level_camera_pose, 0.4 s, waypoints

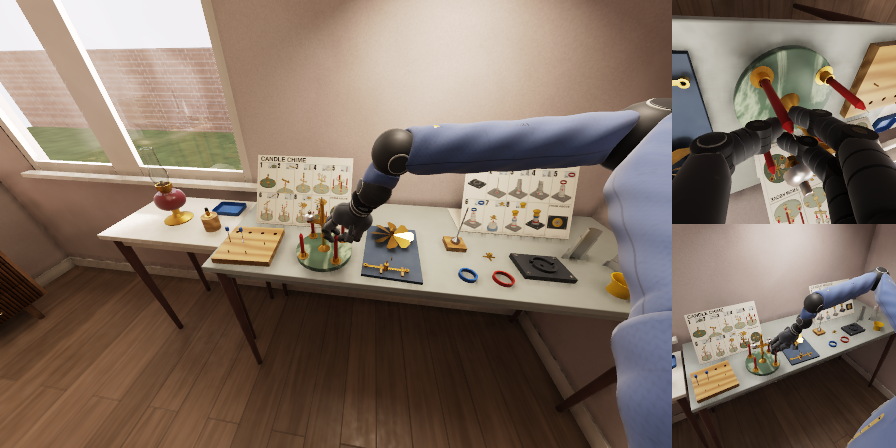R 4 446 576, -31 84 44, -91 -39 10, 0, tips 0 -12 176, 15 14 179, -15 3 175. Base. Head -7 34. Camera 1375, 0 57 82, 100 0 0
R501611394469584544409461510000t500500500i500500500m500500500 B500500500 E500500

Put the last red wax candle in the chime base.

R501614394469584544409461510000t500511495i500484493m500499500
